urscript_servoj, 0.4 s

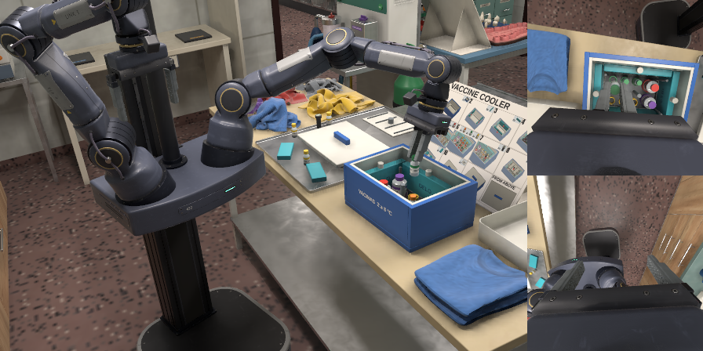R joints -52 -2 -24 86 -19 105 24, 331 -201 504, 0 0 -100, 0 -100 0, 110. L joints 39 55 49 48 -39 94 -107, 569 384 235, -8 -33 -94, -98 21 0, 15. Torso joints 582. Base. Camera 1310 -645 883, -71 52 -48, 63 77 -10
servoj([-0.8996, -0.0297, -0.4187, 1.4929, -0.3326, 1.8298, 0.4216]) # right
rq_move(0) # right
servoj([0.6829, 0.9527, 0.8548, 0.8332, -0.6802, 1.6379, -1.8627]) # left
rq_move(220) # left
set_torso([0.582])
set_base([0.000, 0.000, 0.0000])

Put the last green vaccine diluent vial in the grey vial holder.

servoj([0.7324, 1.0611, 0.8007, 0.9176, -0.7136, 1.4554, -1.8874]) # left
rq_move(254) # left
set_base([0.000, 0.000, -0.0006])
